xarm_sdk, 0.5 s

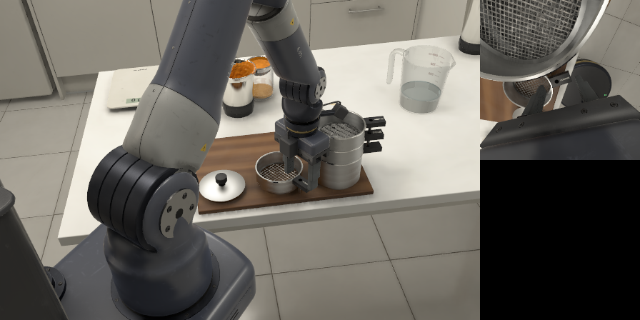R 455 -26 74, 0 0 -100, -33 -94 0, 60. Base. Camera -249 -374 769, 63 45 -64, 54 -84 -6
arm.set_servo_cartesian([454.8, -26.3, 73.6, 179.8, 0.2, -19.4])
arm.set_gripper_position(464)
base.move(0.0, 0.0, 0.0)

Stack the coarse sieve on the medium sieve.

arm.set_servo_cartesian([458.7, -28.5, 66.0, 180.0, 0.0, -16.9])
